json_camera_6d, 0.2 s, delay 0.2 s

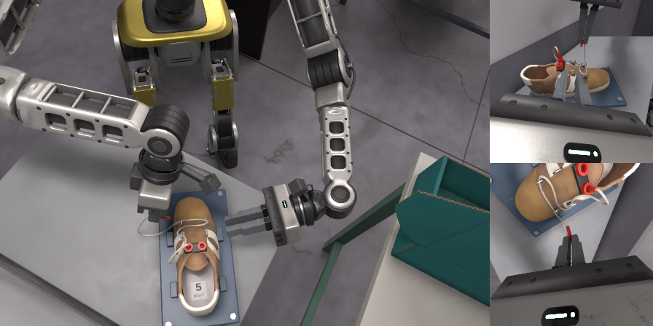R -165 92 683, -24 66 71, -3 72 -69, 5. L -25 119 709, -97 24 1, -15 -65 75, 16. Base. Camera 1647, 9 -41 -91
{"right": {"position": [-0.165, 0.092, 0.683], "rotation": [0.970, 0.188, 0.157, -0.029, 0.723, -0.690], "gripper": 0.005}, "left": {"position": [-0.025, 0.119, 0.709], "rotation": [-0.182, -0.726, -0.663, -0.149, -0.646, 0.748], "gripper": 0.016}, "base": [0.000, 0.000, 0.000]}

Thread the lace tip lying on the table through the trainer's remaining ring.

{"right": {"position": [-0.110, 0.113, 0.699], "rotation": [0.966, 0.086, 0.245, 0.129, 0.658, -0.741], "gripper": 0.000}, "left": {"position": [-0.025, 0.121, 0.709], "rotation": [-0.182, -0.726, -0.664, -0.150, -0.647, 0.748], "gripper": 0.015}, "base": [0.000, 0.000, 0.000]}
